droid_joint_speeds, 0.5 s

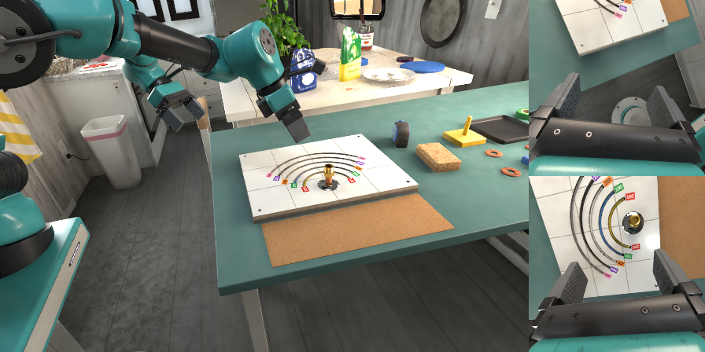R joints -31 51 75 -41 49 -124, 758 66 1057, 42 -2 -91, -5 -100 0, 94. L joints 0 10 121 31 20 115, 520 254 1049, 51 -46 -73, -56 -82 12, 94. Camera 572 -525 1327, 14 83 -54, 97 -23 -10

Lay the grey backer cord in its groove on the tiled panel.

done
